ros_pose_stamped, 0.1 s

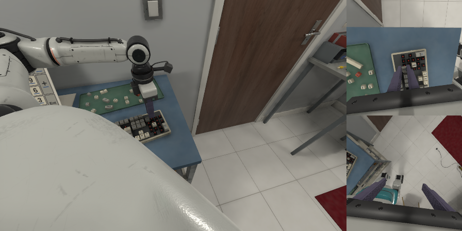R 315 -200 1265, 0 0 -100, 0 -100 0, 128. L 357 380 913, 0 0 -100, -43 -90 0, 17. Base. Head 41 49. Camera 129 52 1337, 50 44 -75, 66 -75 0
right_pose: {position: {x: 0.3145, y: -0.2004, z: 1.2651}, orientation: {x: 1.000, y: 0.000, z: 0.000, w: 0.000}}
right_gripper: {position: 0.1280}
left_pose: {position: {x: 0.3574, y: 0.3797, z: 0.9127}, orientation: {x: -0.976, y: 0.219, z: -0.002, w: 0.001}}
left_gripper: {position: 0.0174}
base: {forward: 0.0000, left: 0.0000, turn_left: 0.000}
head: {pan: 0.720, tilt: 0.850}

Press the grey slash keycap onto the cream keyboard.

right_pose: {position: {x: 0.3144, y: -0.2005, z: 1.2651}, orientation: {x: 1.000, y: 0.000, z: 0.000, w: 0.000}}
left_pose: {position: {x: 0.3575, y: 0.3800, z: 0.9130}, orientation: {x: -0.976, y: 0.218, z: -0.003, w: 0.000}}
left_gripper: {position: 0.0089}
base: {forward: -0.0002, left: 0.0000, turn_left: 0.000}
